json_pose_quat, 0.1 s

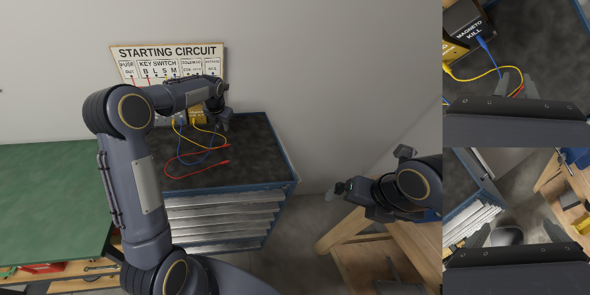R 375 -176 148, 34 0 -94, 0 -100 0, 110. L 589 287 86, 34 -4 -94, -12 -99 0, 28. Base. Head 25 45. Camera 46 35 559, 64 30 -71, 43 -90 0
{"right": {"position": [0.375, -0.176, 0.148], "rotation": [0.001, 0.985, 0.002, 0.173], "gripper": 0.110}, "left": {"position": [0.589, 0.287, 0.086], "rotation": [0.011, 0.983, -0.058, 0.172], "gripper": 0.028}, "base": [0.000, 0.000, 0.000], "head": [0.442, 0.785]}

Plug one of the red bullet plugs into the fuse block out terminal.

{"left": {"position": [0.576, 0.283, 0.071], "rotation": [0.032, 0.969, -0.177, 0.169]}}
